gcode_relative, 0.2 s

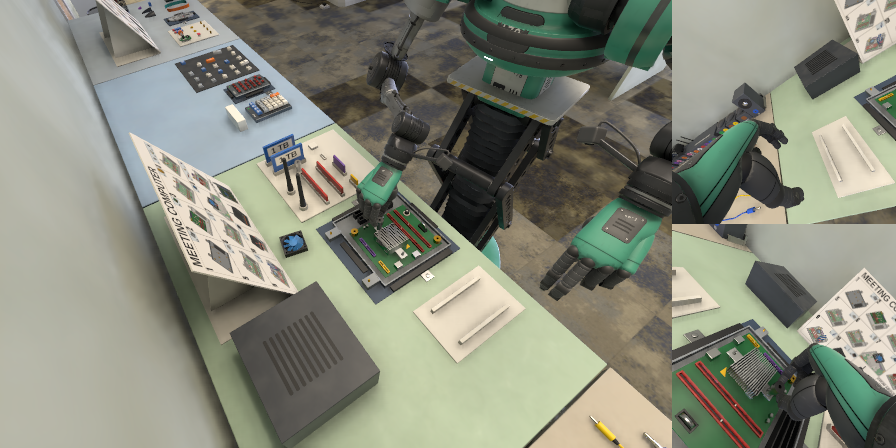R 440 -32 52, 7 1 -100, 99 8 8, 2, tips 9 34 123, 16 59 125, 7 44 70, -10 40 62, -21 40 56. L 413 328 212, 0 -1 -100, -100 1 0, 68, tips 16 -5 125, 23 -88 126, 6 -89 126, -10 -40 66, -21 -39 59. Base. Camera 846 295 703, -39 -47 -79, -72 69 -5

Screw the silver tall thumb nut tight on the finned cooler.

T1 G91 G1 X0.0 Y0.0 Z0.0 A0.0 B0.0 C0.0 S11.1
T1 M100 (thumb) 0.7 -9.8 1.6
T1 M100 (index) -0.8 9.0 1.8
T2 G91 G1 X0.0 Y0.0 Z0.0 A0.0 B0.0 C0.0 S68.3
